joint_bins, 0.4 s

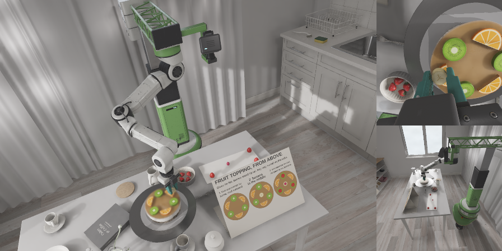R joints 73 75 -108 106 71 -78 10, 782 -213 166, -1 1 -100, 46 -89 -1, 27. Torso joints 558. Base. Camera 1663 -257 1199, -78 17 -60, 32 93 -16

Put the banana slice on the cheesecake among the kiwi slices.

125 128 133 90 137 134 85 70 128 128 128 128
